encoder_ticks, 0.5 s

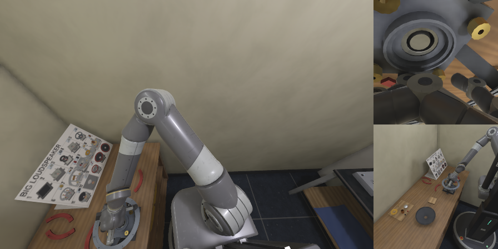R joints -28 51 46 127 -51 3 -83, 104 504 67, -37 43 -83, -93 -24 29, 20, tips 0 -11 163, 30 -53 60, 0 32 177, -30 -55 58. Torso joints 818. Base. Camera 17 141 864, 64 -13 -75, -20 -98 0
1733,2630,2575,3489,1469,2077,1101,20,0,-11,163,30,-53,60,0,32,177,-30,-55,58,818,0,0,2048

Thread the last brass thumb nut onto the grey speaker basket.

1798,2619,2634,3508,1460,2122,1079,15,0,-6,163,30,-52,60,0,32,177,-30,-54,58,818,0,0,2048
